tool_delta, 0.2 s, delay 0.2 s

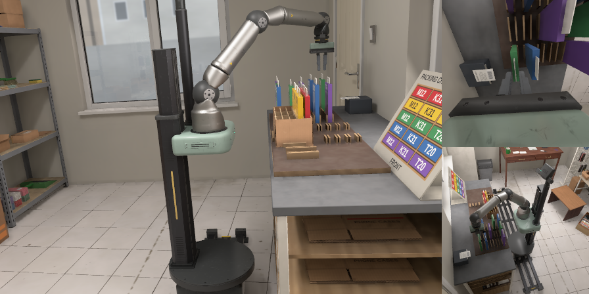R 484 150 1950, 0 100 0, -99 0 10, 16. Base. Camera 1251, -2 25 97, 100 7 0

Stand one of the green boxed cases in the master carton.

R500500511500500500500 B500500500
